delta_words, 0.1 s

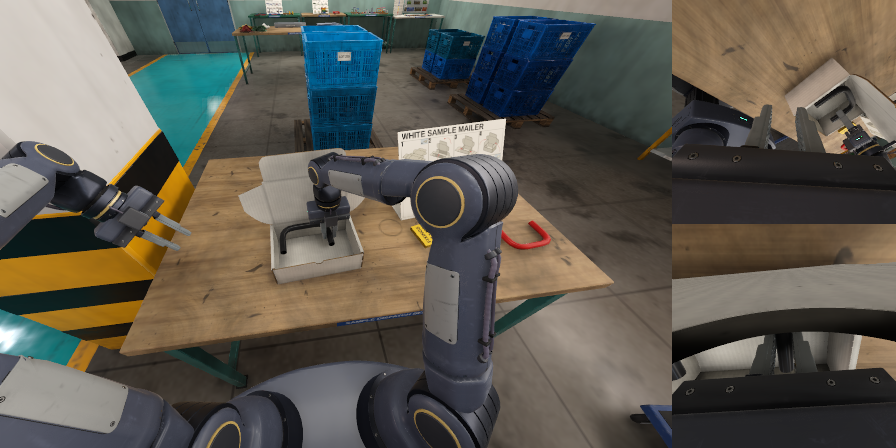R -20 517 444, 0 100 0, 98 0 22, 18. L -354 393 321, 49 87 10, 46 -36 82, 27. Base. Camera 592, 0 73 68, 100 0 0

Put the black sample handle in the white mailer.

R right 2 down 47 away 4 tipaway 0 close 18 L right 0 B500500500
